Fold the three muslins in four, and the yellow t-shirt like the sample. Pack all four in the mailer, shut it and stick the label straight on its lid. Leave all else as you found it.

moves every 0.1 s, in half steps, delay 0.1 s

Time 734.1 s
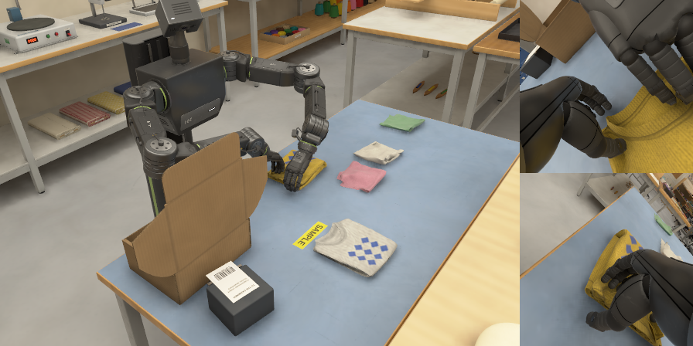C533 R500718582501600500565499576044t513511604i518567606m503567606r489568602l477569592e424664525 L520718565500600500566500575043t513489604i518433606m504433605r489432602l477430592e538661654

R499506501
L500506503
R500508500 Lt500501500
Rm501502500 L500508503
hold
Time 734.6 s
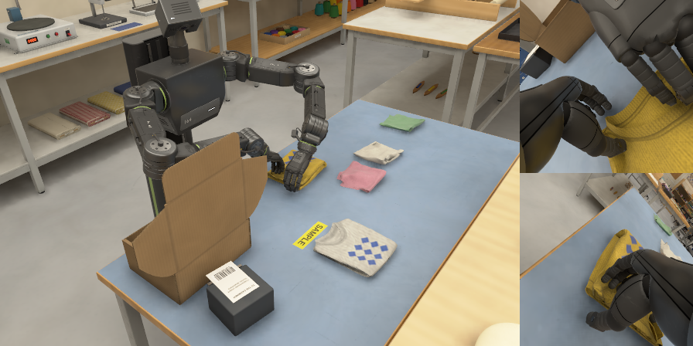C533 R500719582502600500565499576043t513511604i518567605m503567605r489568602l477569592e423664525 L520719565500600500566499575043t512489605i518433606m504433605r489432602l477430592e538661654

hold
R499506501m500502501
Ri500502499
hold
R499506501503500500500 L499506501503500500500
R497506500506500497500 L499506501506500497500
R499506499509500495500i499501501m500503502 L500506500507500493500
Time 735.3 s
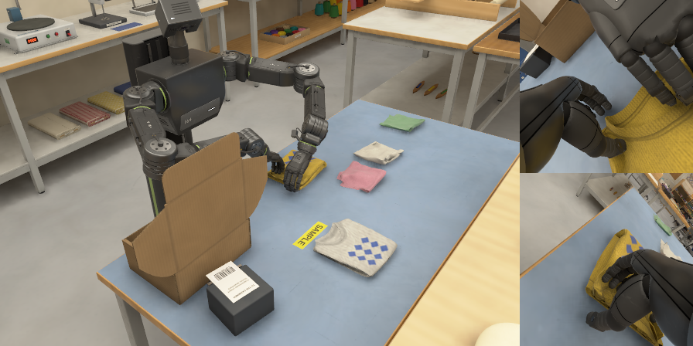C533 R500719582502600501565499576044t513511604i518568604m503567605r489568602l477569592e423665525 L520719565501600501566499575043t512489605i518433606m504433605r489432602l477430592e538661653

R499506499510502493500r500501500 L499506499509500492500
R497506500510502493500 L499506499510500490500
R497506500510502493500 L499504501510500490500t500502500
R499506501509500495500 L499504501509500492500
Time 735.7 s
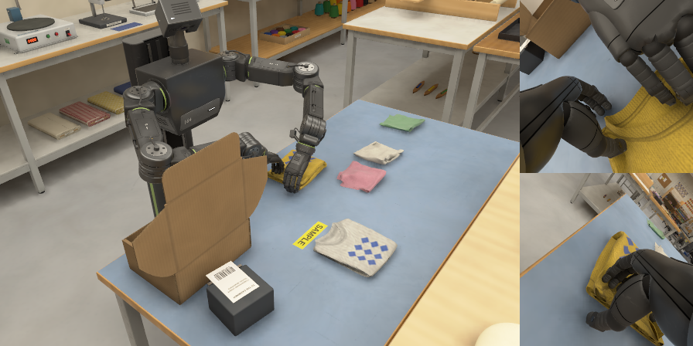C533 R500719582506600506565492575044t513511604i517568605m503568605r490568602l477569592e420667524 L520719565505600506565492575044t513489605i518433606m504433605r489432602l477430592e537659650

R500504500507500496500r500499500 L499504501506500495500
Ri501500500
hold
Ri500499500 Li500499500
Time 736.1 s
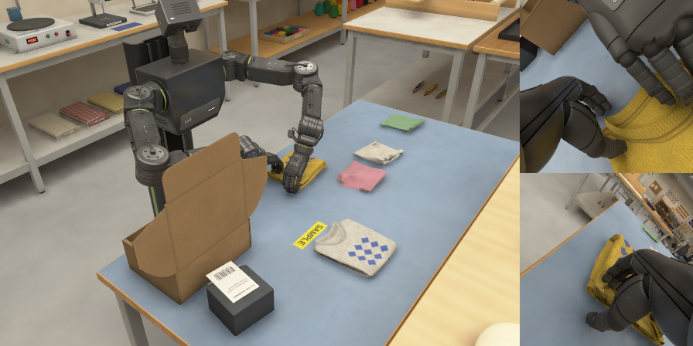C533 R500719582509599512565485574045t513511604i517569605m503569606r490568602l477569592e418669524 L520719565510599511565486575045t512490605i518433605m504433605r489432602l477430592e537657648

Ri500499500m500501500 Lt501500500
hold
Rt500505501i500496500m500495500r500496500l500496500 L501504504t500496500i500504500m500504500r500504500l500505500
R503504506i500495500r500495500l500495500 L503504506t500495500i500505500m500505500r500505500
R504504507t500505500i500495500m500494499r500495500l500495500 L504504507t500495500m500505500r500505500l500505500
R505504509i500495500m500494500r500495500l500495500 L505502509t500495500i500505500m500505500r500505500l500505500
